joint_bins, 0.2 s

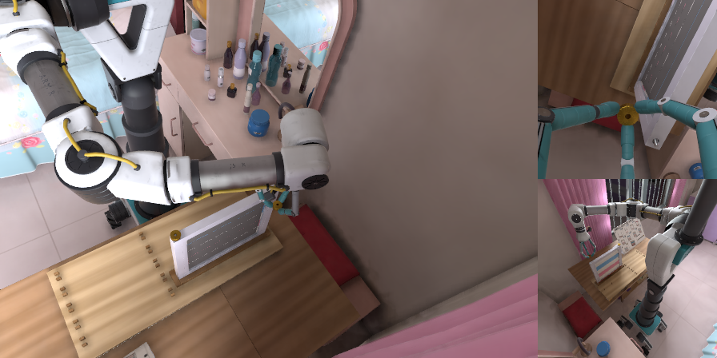R joints 81 5 -80 71 -99 95 73, 519 138 319, -3 4 -100, -99 14 4, 19, tips 0 -16 199, 15 7 200, -14 8 199. Torso joints 484. Base. Camera 804 -234 1109, -38 41 -83, 56 82 15

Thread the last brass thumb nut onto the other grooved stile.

131 128 127 129 131 129 78 7 128 128 128 128 128 128 128 128 128 128 128 128 128
